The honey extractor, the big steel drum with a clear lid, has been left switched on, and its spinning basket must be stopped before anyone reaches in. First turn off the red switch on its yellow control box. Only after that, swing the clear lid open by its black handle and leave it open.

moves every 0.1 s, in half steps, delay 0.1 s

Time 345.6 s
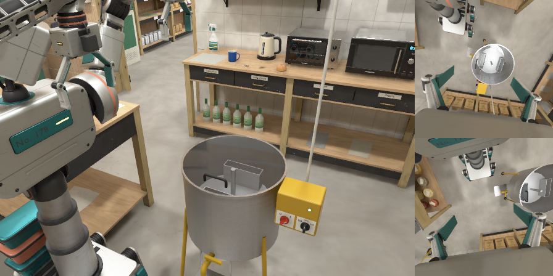C531 R420584441500600500547500589144e367549383 L470569540500600500546500589144e408546578

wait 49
R500504500 L505504495502506498487
R500508500502500502500 L509510488503514497474
R502516498503500505500 L519520478506528493500
R505522497505500507500 L527530469506540491471
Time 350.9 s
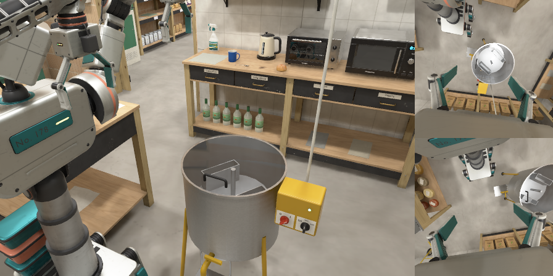C531 R420585441499600501546500589144e368549383 L471570538502600501552498585118e410547579

R505532497506500510500 L540540458509554488500
R505538497506500511500 L548550449508566483486
R507546497507500516500 L555558445506576481500
R507552497509500516500 L559566445501582478486e562552536
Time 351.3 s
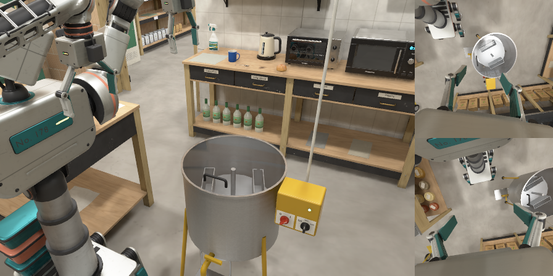C531 R421591441493600504546500589144e372553380 L479578531511599505578488562092e417550580

R507556497508500518500 L563570448496584479500e564564545
R507556497510500519500 L564574453491584477486e564576553
R507556495510500519500 L563574455487584477500e559588558
R507556495510500519500 L562576458481584473486
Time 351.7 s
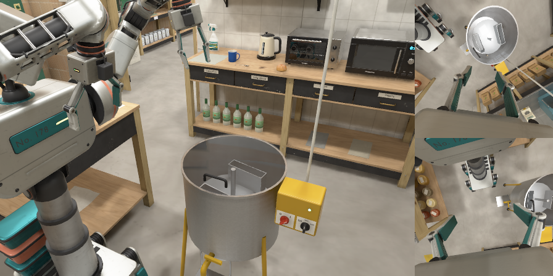C531 R422600440482598510546500589144e378560376 L489590522523597494596479519066e428561588

R507556497508500518500 L560576460478582471500
R509556498509500516500 L559576464474580470486
R509556498509500516500 L556576467471576465500
R507556495511500517500 L554576469469574463500
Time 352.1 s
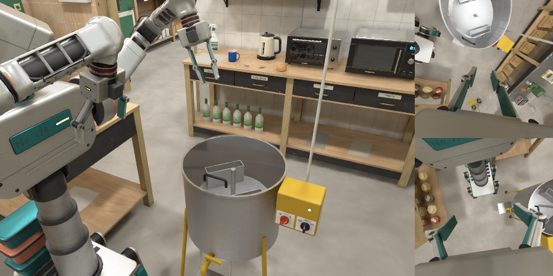C531 R423610440473595514546500589144e383567373 L499603516530590469590462478040e435580598

R507556495510500519500 L550572468467570456500
R507556495510500519500 L550568470464564451500
R507556495508500518500 L548564470461558446500
R507556497508500518500 L545560471460552442500
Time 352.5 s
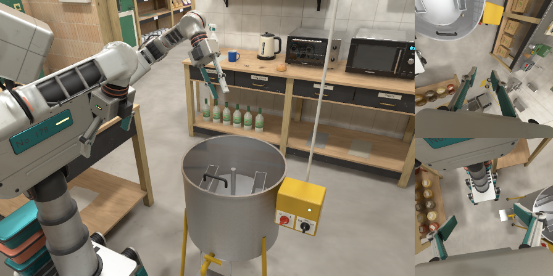C531 R425619439463591520547500589144e388575370 L508614511534573440564435458040e437604608

R507556497508500518500 L543556471458546438500
R507556497511500517500 L541550470458538431500
R507556495511500517500 L543544471459526427500
R507556495509500516500 L543538471459518425500e464612515
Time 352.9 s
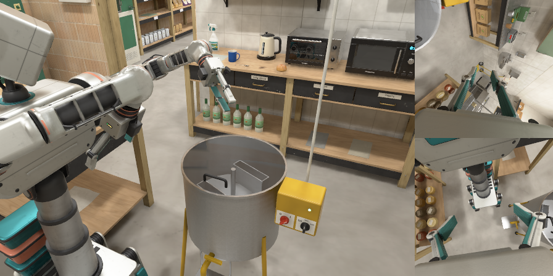C531 R426628439453585525546500589144e392583369 L515623506539542418524410465040e433627613

R507552495509500516500 L543532473459506425500e468602505
R507546497507500514500 L544528477461496424500e477614491
R505538497506500511500 L546524479463484424500
R503532497506500510500 L548520476467474425500
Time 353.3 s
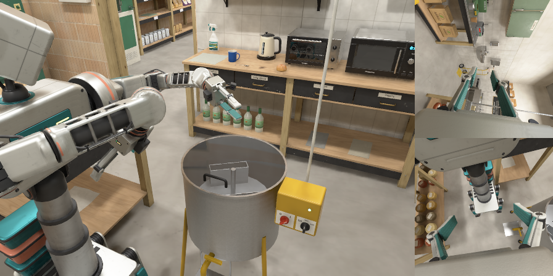C531 R427636438446580528546500589144e396590368 L522627502548505413482403485040e429645613

R502524498504500509500 L549518472471464428500
R502518498 L550516466474456431500
R502510498 L551516464479446438500
L551516464483438445500e510630373
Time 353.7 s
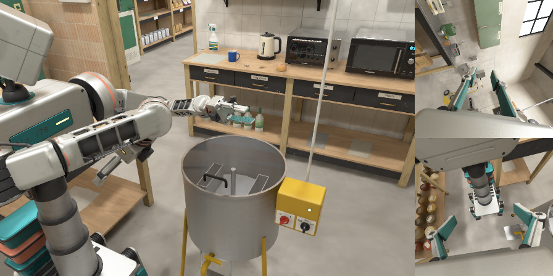C531 R427640438443577530546500589144e397593368 L531630497562470427448415490040e429676596

L547514463491434455500e524574401
L544516467498434465500e532550409
L544520467504432474500
L547526463510426484500
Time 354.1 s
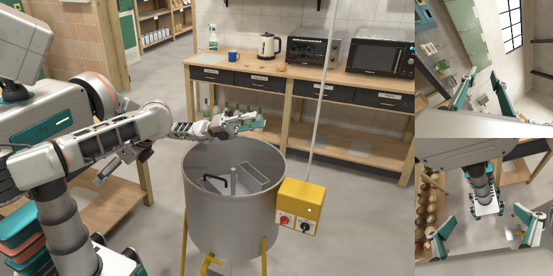C531 R427640438443577529546500589144e397593368 L539633492575452455436429470040e433688579

L549530455516420491500
L546534449522418501500
L543536444530420511500
L537538443535424520500
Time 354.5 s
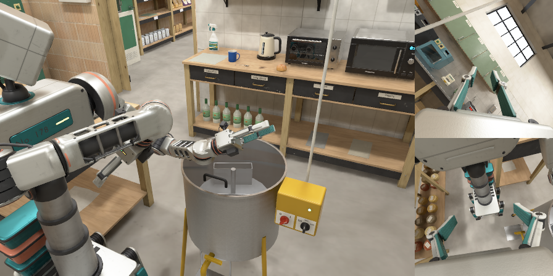C531 R427640438443577529546500589144e397593368 L547638484587453487456436437040e438696554

L533540442541430529500
L527544442545434537500
L522544446548440541500
L516546448551444546500
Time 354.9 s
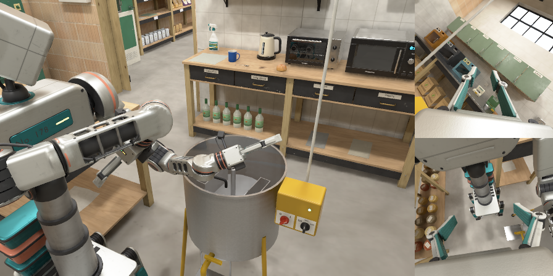C531 R427640438443577529546500589144e397593368 L552645475594469513496451413040e441696527

L512548454553450549500
L507550459554454553500
L503552466555458555500
L498554473557462558500
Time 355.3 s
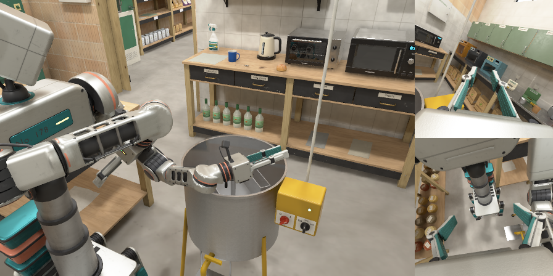C531 R427640438443577529546500589144e397593368 L554653468593489534532484407040e442690506

L494554480556466560500
L490556488556468560500
L487556493556470562500
L484556497554474561500
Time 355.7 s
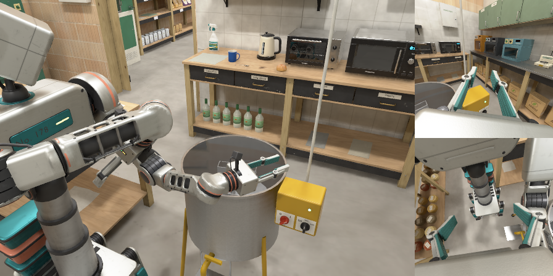C531 R427640438443577529546500589144e397593368 L553662466586506551547528417040e442682492

L483550502549476558500
L485544505542480550500
L487536505532484540500
L489526506524490530500
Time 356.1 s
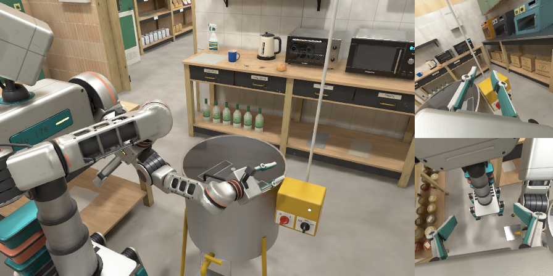C531 R427640438443577529546500589144e397593368 L550670466576515564543562434040e443674484

L491516502516494520500
hold
hold
hold
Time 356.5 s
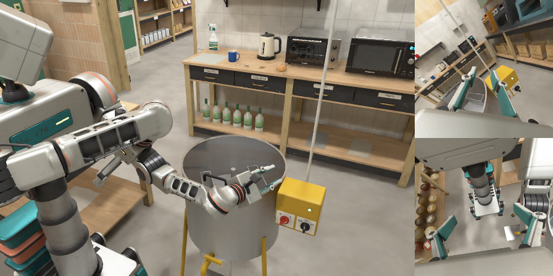C531 R427640438443577529546500589144e397593368 L549672466572517567539570440040e443672482

hold
hold
R500504500 L502502500
R500510500e500512498 L502510500e504506501
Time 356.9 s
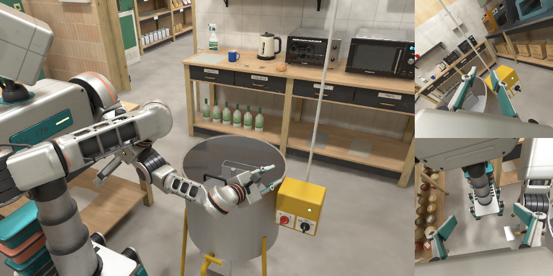C531 R427640438443577530546500589144e397593368 L549672466572517567539570440040e443672482

R500520500e500524498 L502520500e504516501
R500530500e500536498 L500532500e502530500
R500540500e500548498 L500542502e500542500
R500552500e503556497 L500552502e500550500
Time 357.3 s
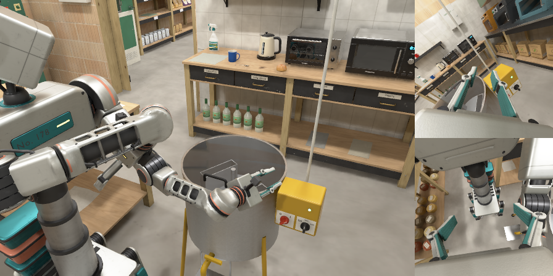C531 R427644438443577530546500589144e397599368 L549677466572517567539570440040e443676482

R500562500e503564495 L500562500e500554500
R500562498502500502500e506564493 L500564500500500502500e500556498
R502558498e506562493 L500562500e500558498
R502554498e506558493 L500558500e500560498
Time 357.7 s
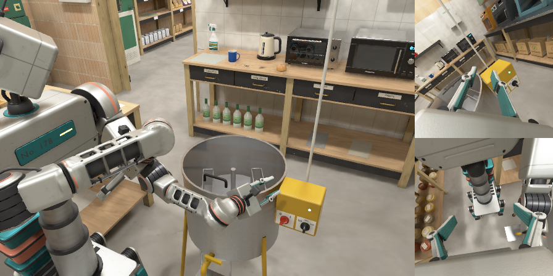C531 R427655438443576530546500589144e398609367 L549687467572518567539570440040e443685482

R502554500e508558492 L500556500e502562498
R500552500e508558492 L500556500e502564498
R502554498e511562488 L500558500502500500500e502566498
R502554498e511562488 L500558500e502568498
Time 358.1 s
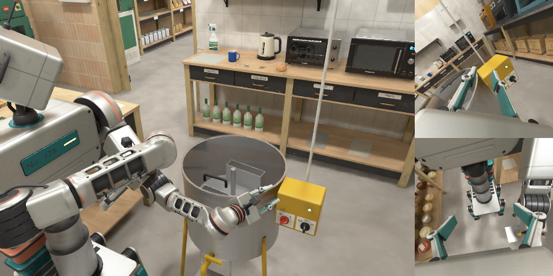C531 R428663438443576530546500589144e399619366 L549697467572518567538570440040e443696482

R502554498502500502500e513562487 L500556500e502568498
R500552500e513560487 L500554500e505568497
R500552500e516560485 L500554500e505570497
R500552500e516562483 L500556500502500502500e505572497
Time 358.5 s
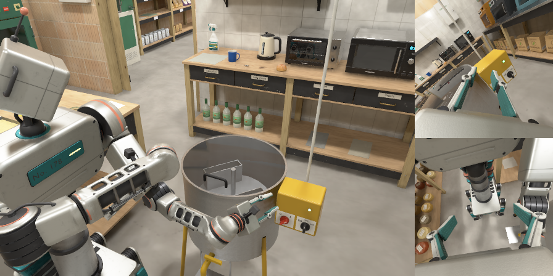C531 R428672437442575530546500589144e402629363 L549706466572518567538570440040e444707482

R502552500e518566482 L500558500e505576497
R502554498e521570480 L500560500e505578497
R502554498e523570478 L500558500e505580497
R500554498502500502500e523570478 L500556500e505580495
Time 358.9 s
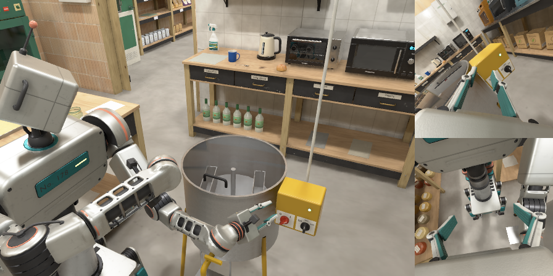C531 R428682437442575530546500589144e405640360 L549716466572518567537571440040e444720482

R500554500e526570477 L500556500e505580495
R500552500e528572477 L500556500e505580495
R500552500e528574477 L500556500e505580495
R502550500e529572478 L500552500e507578495
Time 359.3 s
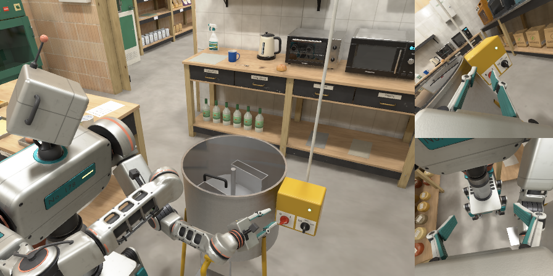C531 R428690437441575531546500589144e409652356 L549725466572518567537571440040e445733481

R500550500e529572478 L500550500e508578493
R500552500e531574478 L500552502e506580493
R500552500e532576476 L500554502e506580493
R500552500e533576479 L500550500e506580493
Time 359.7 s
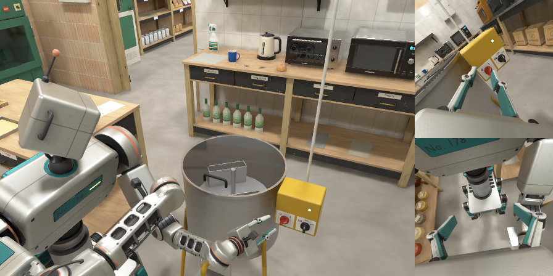C531 R428699437441575531546500589144e414665353 L549734467572519567537571440040e446747480

R500548500500500500500e533576479 L500546500e508578492
R498548502e535574481 L500542500e508578490
R498546502500500498500e534574483 L500540500e508578490
R498540502498500498500e536572485 L500534500498500498500e509574488
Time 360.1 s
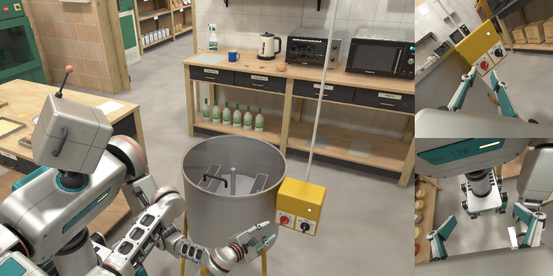C531 R428707437442575531546500589144e420677350 L549741467572519567537571440040e447760479

R498530502e533562489 L500522500e511566486
R496520501498500498500e524542493 L500510500499498496500e509546488
L500498500e506526491
R498502502 Le501508496
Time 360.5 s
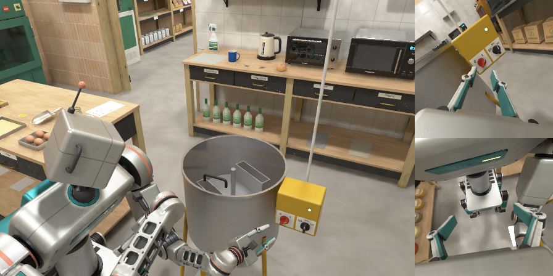C531 R428711438443576530546500589144e424685348 L550744466572518567539570440040e449769476

R498502502500500500500 L498498502500500498500
hold
hold
hold
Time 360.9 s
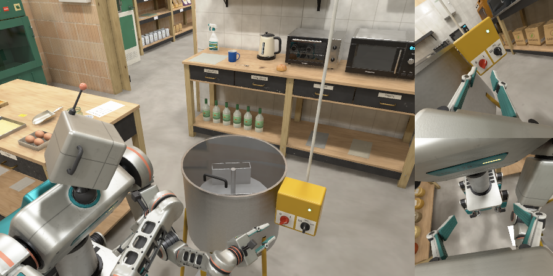C531 R427711438443577530546500589144e425685348 L549743467572517567539570440040e449769476

hold
hold
hold
hold
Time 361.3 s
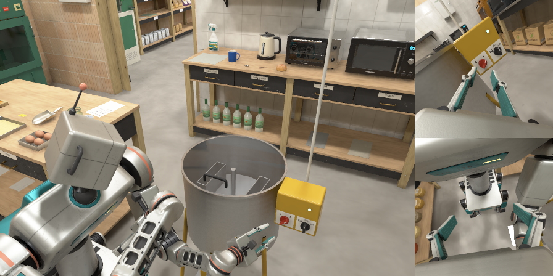C531 R427711438443577530546500589144e425685348 L549743467572517567539570440040e449769476

hold
L505504503502496500500
L513508507502492498497
L524512513505486495500
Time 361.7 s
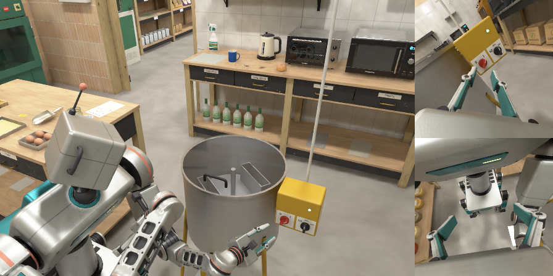C531 R427711438443577530547500589144e425685348 L550744467571517569540570441038e449768476

L534516522508478493497
L547520529512472490500
L554524534514466491500
L557524539514466491500
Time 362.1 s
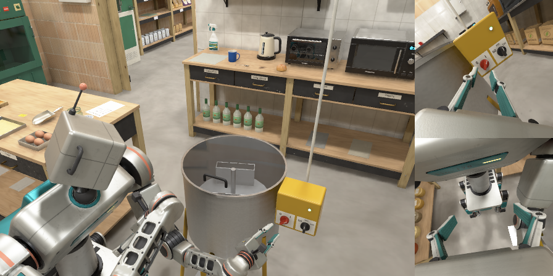C531 R427711438443577530546500589144e425685348 L557747471560509579552571453035e456762473

L555522541512470490497
L546516541508476492500
L540512542505484495500
L530508539502492498500
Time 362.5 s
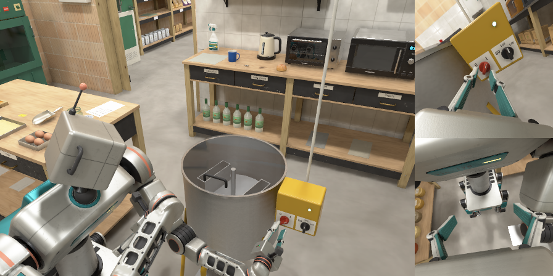C531 R427711438443577530546500589144e425685348 L565749478547501588562571466032e467752471

L523506536502496500500
L516502528
L512502519
hold
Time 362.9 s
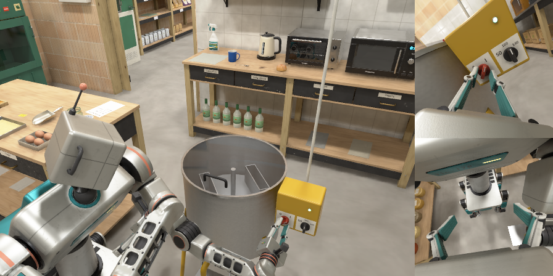C531 R427711438443576530547500589144e425685348 L569750484545500589563571468032e470751474

hold
L502500502
L500500500500500500468
hold
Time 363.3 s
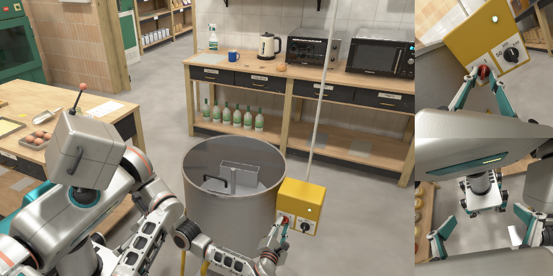C531 R427711438443576530547500589144e425685348 L569750484545500589563571468030e470751474

L500500500
hold
L502502498498500498500
L502502498491502484500
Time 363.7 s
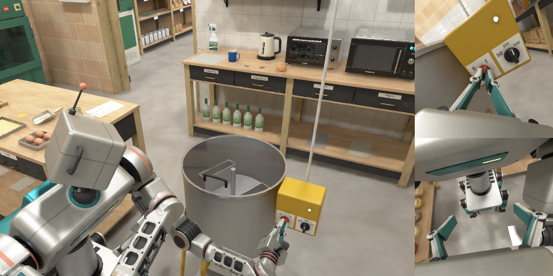C531 R427711438443576530546500589144e425685348 L569750484545500589563571468010e470751474

L502502498483502467500
L502502498470502442500
L502502498460502422500
L502502498451500405500
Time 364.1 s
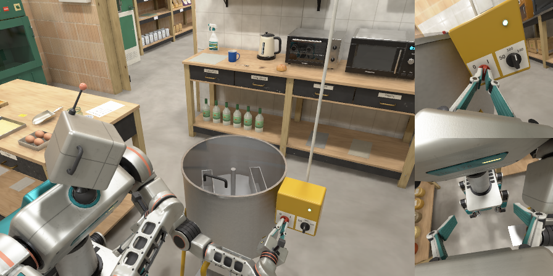C531 R427711438443576530546500589144e425685348 L569750484545500589579546460010e470751473

L502502498445500396500
L502502498444502391500
L502502498444502391500
L502502498449500399500
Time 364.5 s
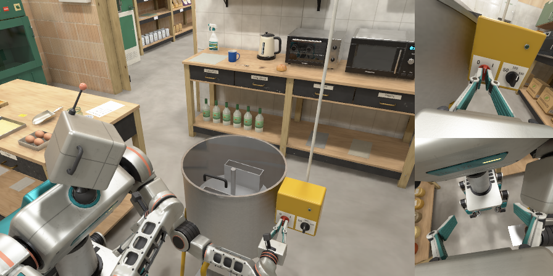C531 R427711438443576530546500589144e425685348 L569750484545500589587480456010e468751472

L502502498454500410500
L502502498463500426500
L502502498472500443500
L502502498482500463500
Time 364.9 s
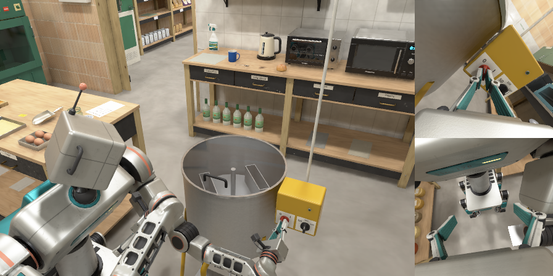C531 R427711438443576530546500589144e425685348 L569750484545501589568435466010e468751471

hold
hold
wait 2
L502502498499500496524
hold
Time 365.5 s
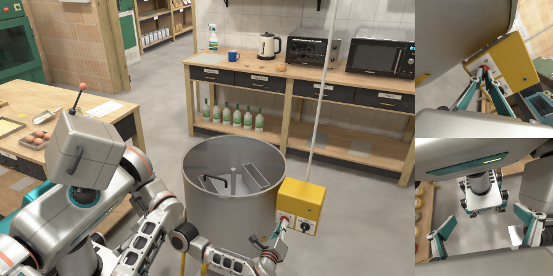C531 R427711438443576530546500589144e425685348 L569750484545501589563429468010e468750471

hold
L500500500500500498500
L498500500
L495500495
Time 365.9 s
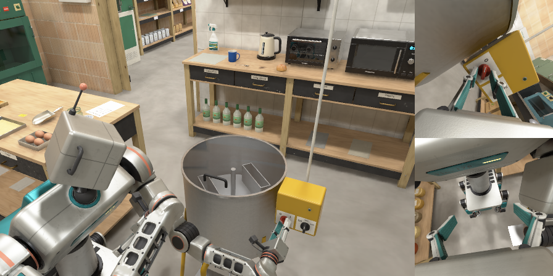C531 R427711438443576530547500589144e425685348 L569750484545500589562428469034e468750471

L491502486
L483498474498504502500
L475496466497508503500
L462492459495514505500
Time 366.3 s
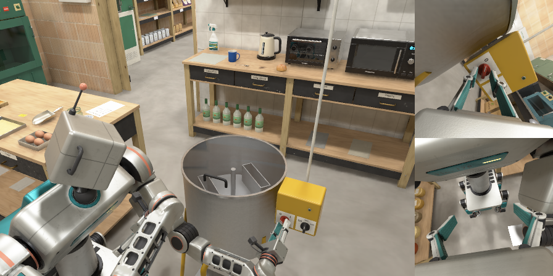C531 R427711438443576530546500589144e425685348 L567750481546501589562428468034e466751469

L454490457492522507500e443558510
L446486457488530508500e440572530
L444484459486536509500e440576542
L445484463486536509500
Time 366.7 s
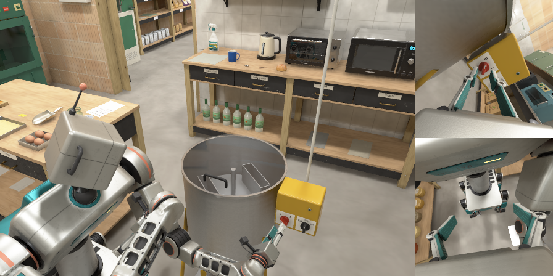C531 R427711438443576530547500589144e425685348 L560748475557507582560429464034e456762473

L450486468488532510500
L462488477492524508500
L473490484495516505500e480520516
hold
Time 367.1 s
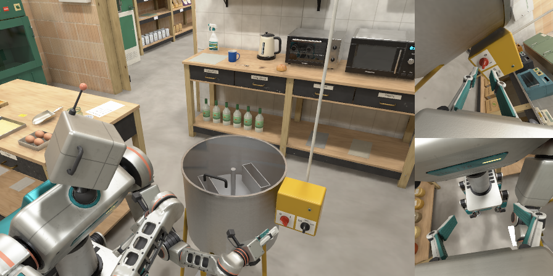C531 R427711438443576530547500589144e425685348 L552746469571516569557429458034e448769476

hold
L498500500
L500500500500500500500
L500500500
hold
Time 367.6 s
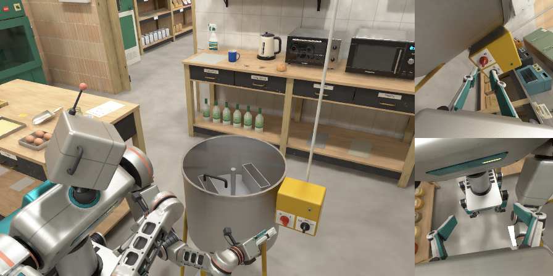C531 R427711438443576530546500589144e425685348 L551745469572517567557429458034e448770477

R500496500 L500496500
R500488500498500498500e493484503 L500486500498500500500e497488497
R498478502e487468505 L500470500498500498500e493472492
R498466502e480448508 L500456500e490454492
R496456501498500498500e471434510 L500446500498500498500e485438493
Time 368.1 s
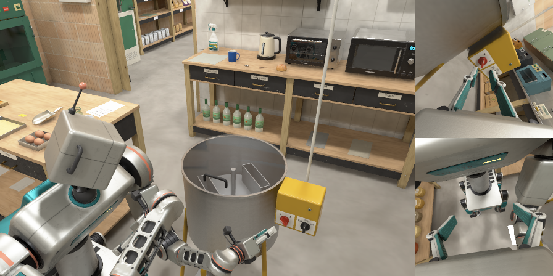C531 R427709438444577529546500589144e423681349 L551742469572517567556428458034e447766476

R498448502e466424513 L500440500e485428495
R498436502e464416517 L500432500e485420495
R498434502e463416518 L498430500e486418497
R500436500500500498500e463418518 L500436500500500500500e486420499
